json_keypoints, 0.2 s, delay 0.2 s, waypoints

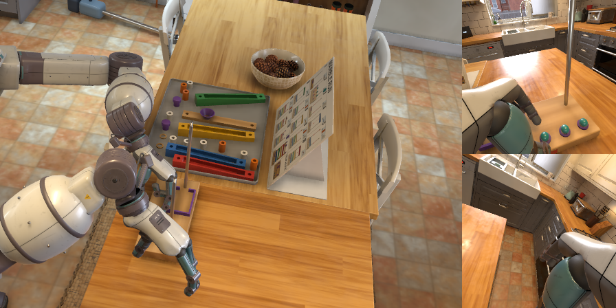R 777 -553 287, 0 0 -100, 87 -50 0, 119, tips 21 -14 152, 30 130 154, 6 130 155. L 713 -170 68, -5 -42 -91, -99 13 0, 20, tips 22 -30 153, 23 -86 155, 9 -54 92. Base. Camera 816 -1384 1345, 6 75 -65, 99 3 12
{"right": {"points": [777.4, -553.5, 407.5, 717.1, -518.8, 287.5, 837.8, -587.9, 287.4], "thumb": [21.3, -13.6, 151.9], "index": [29.9, 129.6, 153.6], "middle": [5.8, 130.2, 154.5]}, "left": {"points": [719.0, -119.2, 176.4, 693.1, -167.1, 67.6, 732.6, -172.1, 67.7], "thumb": [21.6, -30.0, 153.2], "index": [22.7, -86.1, 154.9], "middle": [8.8, -54.3, 92.2]}, "base": [0.0, 0.0, 0.000]}

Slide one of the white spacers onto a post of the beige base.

{"right": {"points": [776.9, -553.0, 407.8, 716.2, -519.0, 287.9, 837.6, -586.6, 287.7], "thumb": [21.2, -13.5, 151.9]}, "left": {"points": [642.0, -104.6, 197.7, 615.4, -152.4, 89.0, 655.1, -157.4, 88.9], "thumb": [21.5, -30.6, 153.2], "index": [22.7, -85.9, 155.0], "middle": [8.9, -54.5, 92.6]}, "base": [0.0, -0.4, 0.000]}
